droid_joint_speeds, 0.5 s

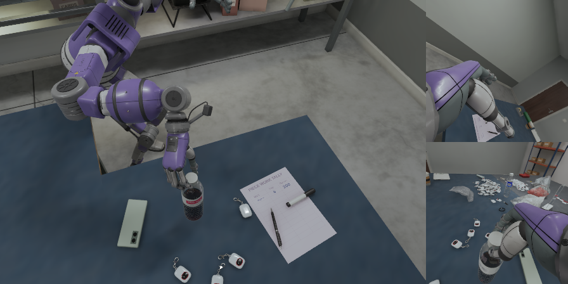R joints -10 101 53 93 52 -93 115, 507 -594 273, 39 -13 -91, -17 -98 7, 27, tips 14 27 124, 21 69 125, 3 69 125, -12 63 122. L joints 132 13 -58 129 34 -102 159, 440 -120 501, 46 -88 -14, -88 -47 5, 96, tips 15 12 123, 21 -106 124, 4 -106 125, -13 -107 122. Torso joints 329. Camera 628 -963 1006, -10 56 -82, 97 23 4

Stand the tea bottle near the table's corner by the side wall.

[-0.14, 0.02, 0.16, 0.04, 0.00, -0.01, 0.00, 0.87, 0.000, 0.000, 0.000, 0.000, 0.000, 0.000, 0.000, 0.000, 0.000, 0.000, 0.000, 0.000, 0.00, 0.00, 0.00, 0.00, 0.00, 0.00, 0.00, 0.00, 0.000, 0.000, 0.000, 0.000, 0.000, 0.000, 0.000, 0.000, 0.000, 0.000, 0.000, 0.000, -0.001]
